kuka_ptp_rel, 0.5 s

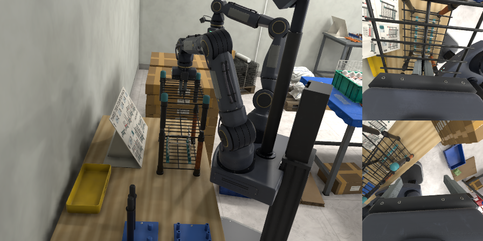R joints -6 5 3 74 -21 103 7, 397 -291 523, 0 0 -100, -4 -100 0, 110. L joints -39 29 -2 89 -15 75 -14, 411 -1 372, 0 0 -100, -84 -55 0, 6. Torso joints 531. Base. Camera -199 1197 910, 40 -80 -45, -87 -48 8

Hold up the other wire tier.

R: PTP_REL {A1 -5.99, A2 2.63, A3 2.60, A4 15.48, A5 0.70, A6 -14.44, A7 31.54}
R: GRIP(36.0)
L: PTP_REL {A1 6.49, A2 -11.27, A3 -6.22, A4 9.46, A5 -0.87, A6 -1.99, A7 5.70}
L: GRIP(0.0)
